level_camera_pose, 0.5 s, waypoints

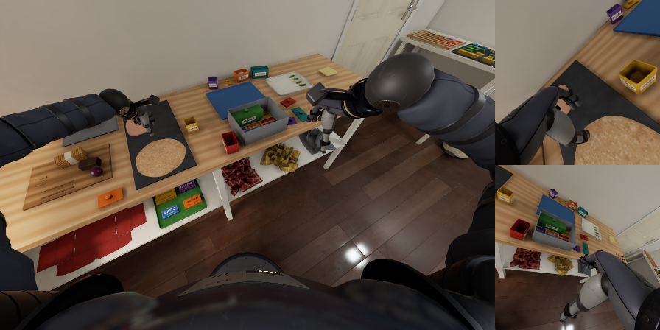R 192 321 333, 0 100 0, -5 0 100, 96, tips 15 -12 123, 21 106 124, 4 106 125, -13 107 122, -28 104 102. L -409 487 531, 0 100 0, 32 0 -95, 51, tips 15 -14 125, 24 -79 125, 7 -80 125, -10 -41 66, -21 -40 59. Base. Camera 571, 0 82 57, 100 0 0
R548580333500600500495500600096t500500500i500500500m500500500r500500500l500500500 L398622383500600500532500405051t500500500i500500500m500500500r500500500l500500500 B500500500

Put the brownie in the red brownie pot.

L358622359500600500532500405051
